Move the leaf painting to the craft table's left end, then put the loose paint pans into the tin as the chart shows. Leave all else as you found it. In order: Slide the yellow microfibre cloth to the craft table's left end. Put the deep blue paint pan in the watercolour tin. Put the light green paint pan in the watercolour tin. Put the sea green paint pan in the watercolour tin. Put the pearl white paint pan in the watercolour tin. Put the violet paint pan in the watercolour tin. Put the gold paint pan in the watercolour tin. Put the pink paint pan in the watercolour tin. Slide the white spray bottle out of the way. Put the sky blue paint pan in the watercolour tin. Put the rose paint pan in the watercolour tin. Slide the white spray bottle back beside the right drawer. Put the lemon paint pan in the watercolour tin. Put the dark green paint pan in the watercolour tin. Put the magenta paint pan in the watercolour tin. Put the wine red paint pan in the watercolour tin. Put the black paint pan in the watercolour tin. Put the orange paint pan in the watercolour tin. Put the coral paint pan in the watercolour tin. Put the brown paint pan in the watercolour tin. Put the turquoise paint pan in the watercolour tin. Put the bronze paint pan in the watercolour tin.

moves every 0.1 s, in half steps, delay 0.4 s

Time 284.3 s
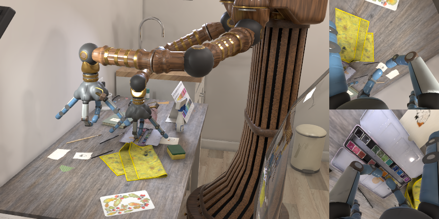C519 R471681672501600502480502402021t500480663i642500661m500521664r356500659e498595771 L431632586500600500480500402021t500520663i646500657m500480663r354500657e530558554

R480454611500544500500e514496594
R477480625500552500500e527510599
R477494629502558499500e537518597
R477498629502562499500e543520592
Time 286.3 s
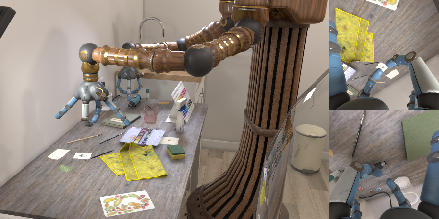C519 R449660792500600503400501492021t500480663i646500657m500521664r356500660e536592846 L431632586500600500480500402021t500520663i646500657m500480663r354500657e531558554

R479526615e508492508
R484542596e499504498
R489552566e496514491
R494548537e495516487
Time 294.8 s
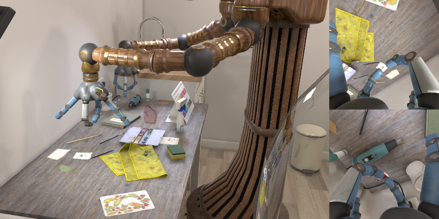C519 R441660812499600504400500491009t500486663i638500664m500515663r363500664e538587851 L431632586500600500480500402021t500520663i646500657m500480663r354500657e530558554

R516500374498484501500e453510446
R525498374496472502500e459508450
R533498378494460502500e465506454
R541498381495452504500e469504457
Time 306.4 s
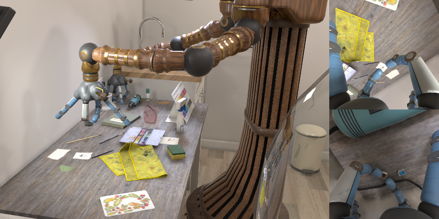C519 R426684835501600497404500472020t500480663i646500658m500520663r354500658e528589841 L431632586500600500480500402021t500520663i646500657m500480663r354500657e531558554

Rt500505500m500495500
Rt500505500m500495500
Rt500505500m500495500
Rt500501499m500498499
Ri497500503m500497497r504500503
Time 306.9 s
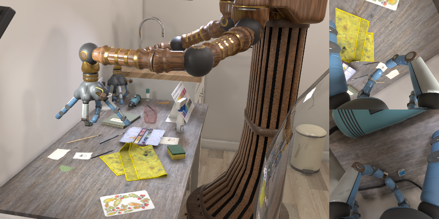C519 R426684835501600497404500472013t500484663i646500658m500517663r354500658e528589841 L431632586500600500480500402021t500520663i646500657m500480663r354500657e531558554

Ri494500505r505500505
Rr506500505
Ri497500502m500498498r505500504
Ri497500502
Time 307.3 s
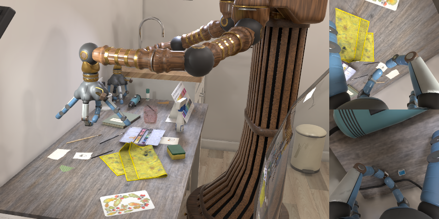C519 R426684835501600497404500472009t500486664i646500658m500514664r354500658e528589841 L431632586500600500480500402021t500520663i646500657m500480663r354500657e531558554

hold
hold
R502488499i498500501r501500501
R504472498
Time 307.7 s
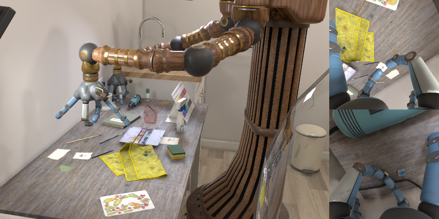C519 R426684835501600497404500472009t500485663i640500663m500514663r361500664e528589841 L431632586500600500480500402021t500520663i646500657m500480663r354500657e531558554

R516454491
R532440478
R543432453
R546428429e519484525
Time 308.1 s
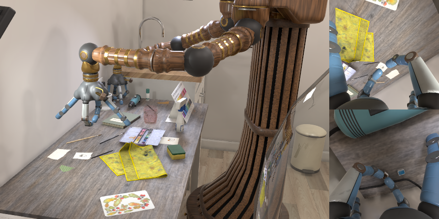C519 R426683835501600497404500472009t500485663i637500665m500514663r362500664e528589842 L430632586500600500480500402021t500520663i646500657m500480663r354500657e531558554

R544432410e506484515
R542436400e498488505
R541442396498498496500e490492498
R540446394498496496500e483494490
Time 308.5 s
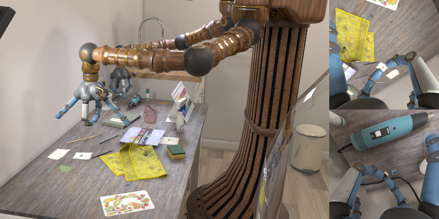C519 R433669828500600497404499472009t500485663i636500665m500514663r363500665e535586849 L431632587500600500480500402021t500520663i646500657m500480663r354500657e531558554

R539464388497490499500e477502482
R534482381498484501500e471508473
R533496378498478501500e464512465
R531502378498474501500e459512461
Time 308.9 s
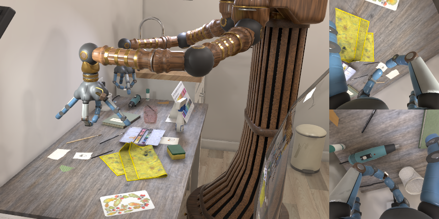C519 R442656806500600498404499471009t500485663i636500665m500514663r363500665e537583852 L431632586500600500480500402021t500520663i646500657m500480663r354500657e531558554

R531504378499464503500e457508460
R532504380498452505500e456504458
R532502385496442506500e459500459
R532502386496438506500e461500460
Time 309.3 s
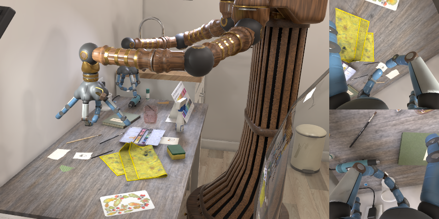C519 R449652780499600497409498459009t500485663i636500665m500514663r363500665e532584848 L431632586500600500480500402021t500520663i646500657m500480663r354500657e530558554

R531502389494436507500e460498456
R529502390494436507500e458498453
R531506389494442507500e460506445
R532512386493452505500e458510437
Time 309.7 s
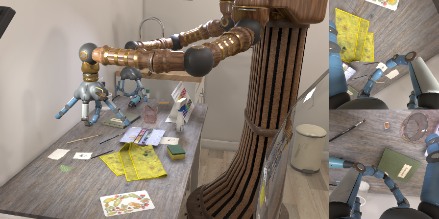C519 R455654753497600496431495427009t500485663i636500665m500514663r363500665e523585839 L430632586500600500480500402021t500520663i646500657m500480663r354500657e530558554

R535524387494472502500e461518428
R538534389498490501500e464524420
R539540392498498501500
R541546398
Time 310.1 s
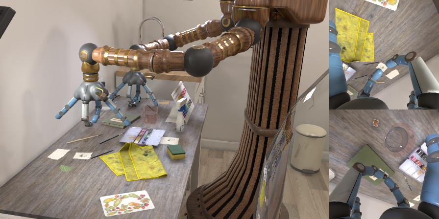C519 R461655728495599491471490405009t500485663i636500665m500514663r363500665e514585829 L431632586500600500480500402021t500520663i646500657m500480663r354500657e531558554

R547558421
R549566447
R544560471e509534475
R537544484t500502498m500499499
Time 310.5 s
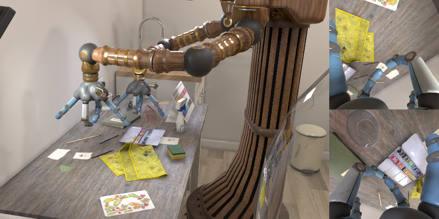C519 R469663703495599489480489403009t500485663i636500665m500514663r363500665e506589812 L430632586500600500480500402021t500520663i646500657m500480663r354500657e531558554

R519522494
R506506500
hold
hold
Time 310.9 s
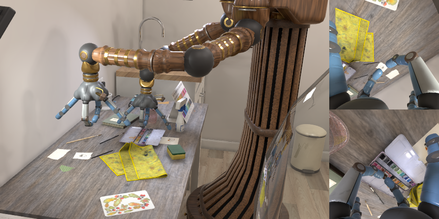C519 R477675692495599489480488403009t500485663i636500665m500514663r363500665e506598801 L431632586500600500480500402021t500520663i646500657m500480663r354500657e530558554

hold
R503498501
hold
hold
hold
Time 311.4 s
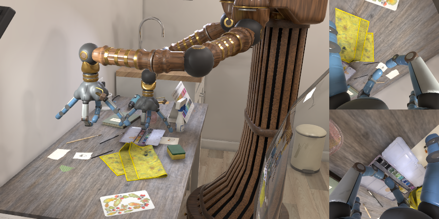C519 R479678691495599489480488403009t500486662i636500665m500515663r363500665e507600800 L431632586500600500480500402021t500520663i646500657m500480663r354500657e530558554

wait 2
R502500504
hold
R502498504
hold
Rt500501500m501497498
R504500500498500501500
R520504500492500506500
R534506499484500509500
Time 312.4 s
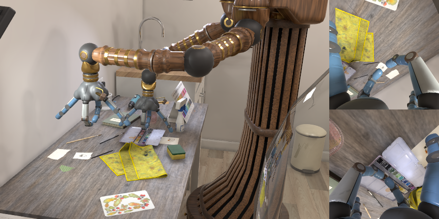C519 R479679691495599489480488403009t500486662i636500665m500515663r363500665e507600801 L431632586500600500480500402021t500520663i646500657m500480663r354500657e530558554

R526506500487500505500
R512508502
R501508502
R501506502
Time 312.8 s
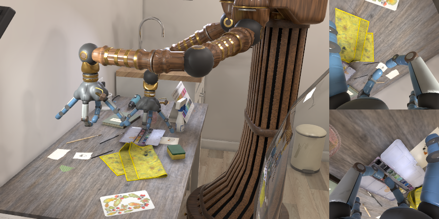C519 R482679691492599485480483403009t500486663i636500665m501515663r363500665e508601802 L430632586500600500480500402021t500520663i646500657m500480663r354500657e530558554

R502502506
R503500507
R502500506508500499500
R503502501514500498500
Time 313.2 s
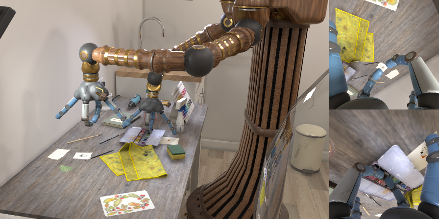C519 R484681691491598481481479404009t500486663i636500665m501515663r363500665e512605806 L431632586500600500480500402021t500520663i646500657m500480663r354500657e530558554

R506500498
R506498500m499498499
R507498501502500499500
R505500502
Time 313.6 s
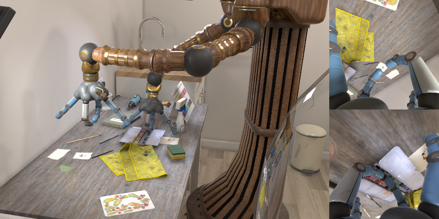C519 R484682692492598485481483403009t500486663i636500665m501515663r363500665e512604805 L431632586500600500480500402021t500520663i646500657m500480663r354500657e530558554

hold
R501502502
R500502500505500496500
R500500500510500493500
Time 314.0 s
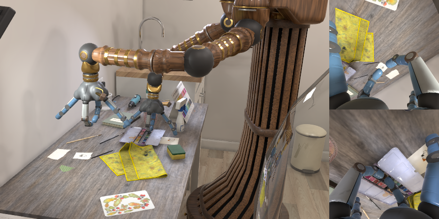C519 R485682691492599488481487403009t500486663i636500665m500515663r363500665e510604802 L431632586500600500480500402021t500520663i646500657m500480663r354500657e530558554

R497498497514500492500
R498498494514500492500
R500498496508498494500
hold
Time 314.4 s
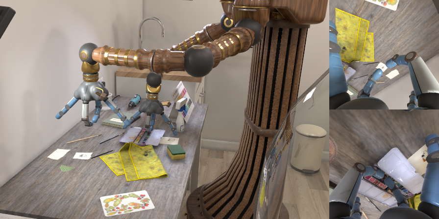C519 R485682691494599489480488403009t500486663i636500665m500515663r363500665e509603801 L431632586500600500480500402021t500520663i646500657m500480663r354500657e530558554

hold
hold
hold
R501500502t500501499m500499499
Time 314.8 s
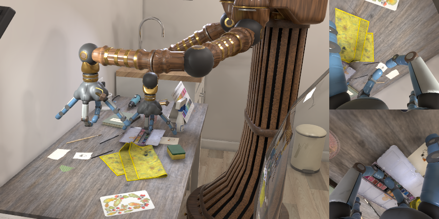C519 R484682690500600498481498402009t500486663i636500665m500515663r363500665e505601794 L430632586500600500480500402021t500520663i646500657m500480663r354500657e530558554

Rt500501500m500499500
Rt500499500m500501500
Rt500498500m500502500
Rt500497500m500503500
Rt500495500i505500497m500505500r496500497
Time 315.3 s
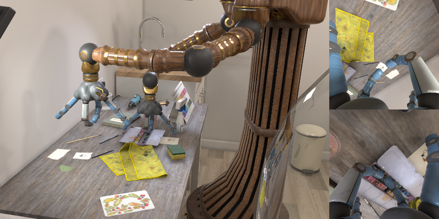C519 R484682691500600498481498402009t500486663i636500665m500515663r363500665e505601794 L431632586500600500480500402021t500520663i646500657m500480663r354500657e530558554

Ri507500495r494500495
Rt500497500i507500495r493500494
Ri504500496
Rr497500497
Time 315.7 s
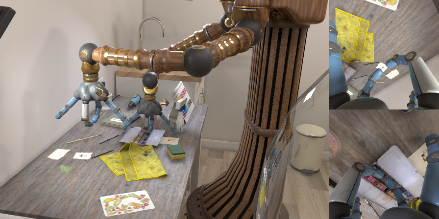C519 R484682691500600498481498402012t500484663i636500665m500516663r363500665e505601794 L431632586500600500480500402021t500520663i646500657m500480663r354500657e530558554

R501492502i501500499r498500498
R502480504i505500496e492486497
R492466508i505500496e487478501
R473452514e485472506
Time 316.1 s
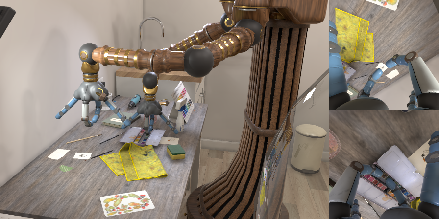C519 R484682691500600498481498402020t500480663i644500659m500520663r357500660e505601794 L431632586500600500480500402021t500520663i646500657m500480663r354500657e530558554

R456440525500502500500e485466515
R440428543500506500500
R437434566499512498500
R440450588497518499500
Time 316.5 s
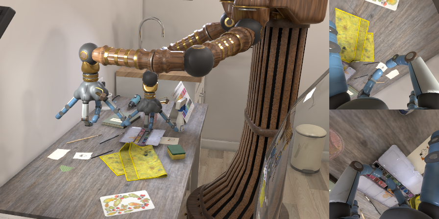C519 R484680691500600498481498402021t500480663i645500659m500520663r355500658e504598794 L430632586500600500480500402021t500520663i646500657m500480663r354500657e530558554

R443464602497522499500i502500498e522482573
R446470608497526499500e524478572
R451476610498532501500
R459486613496542500500
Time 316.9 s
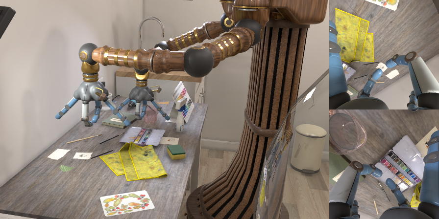C519 R471665700500600498476498403021t500480663i645500659m500520663r354500658e502591802 L430632586500600500480500402021t500520663i646500657m500480663r354500657e530558554

R467494618494552500500
R473500622494560502500e563518571
R478504622494562502500e564518564
R477506620495562504500e567522556
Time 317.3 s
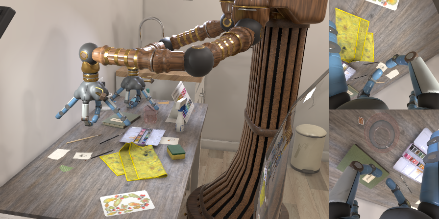C519 R459658724499600496457496410021t500480663i644500659m500520663r354500658e509587819 L431632586500600500480500402021t500520663i646500657m500480663r354500657e531558554

R475508621495558504500e563522547
R475508621497550503500e558516540
R477510620497540503500e552510535
R476512619499530503500e546504531
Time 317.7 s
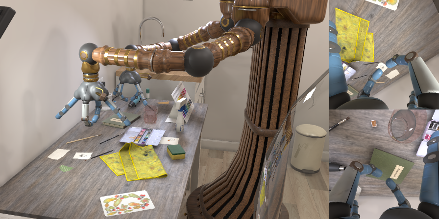C519 R453658750496600491423491437021t500480663i644500659m500520663r354500658e524592836 L431632586500600500480500402021t500520663i646500657m500480663r354500657e531558554

R475516621499524503500e538502527
R474516619500522504500e532500524
R472518618502516504500e522496517
R471522616501508502500e509490511
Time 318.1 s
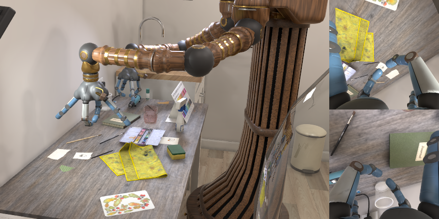C519 R447660776490599491405487472021t500480663i644500659m500520663r354500658e538596846 L431632586500600500480500402021t500520663i646500657m500480663r354500657e531558554

R465526606
R457528594
R452528570
R449526539
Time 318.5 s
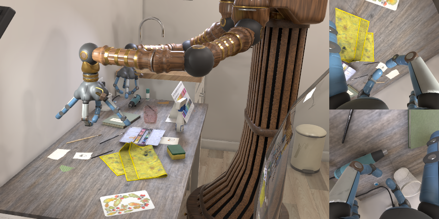C519 R441664803487599492402486488021t500480663i644500659m500520663r354500658e546596851 L431632586500600500480500402021t500520663i646500657m500480663r354500657e531558554

R462518514
R483506501
hold
hold
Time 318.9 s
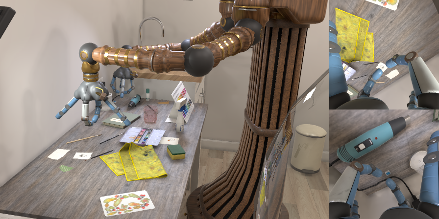C519 R432670824487599491402486489021t500480663i644500659m500520663r354500658e544594851 L431632587500600500480500402021t500520663i646500657m500480663r354500657e530558554

hold
hold
hold
hold
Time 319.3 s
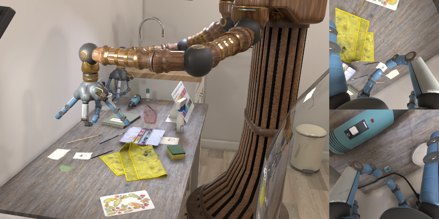C519 R427673826486599492402486489021t500480663i644500659m500520663r354500658e540594848 L430632586500600500480500402021t500520663i646500657m500480663r354500657e531558554

hold
hold
hold
hold
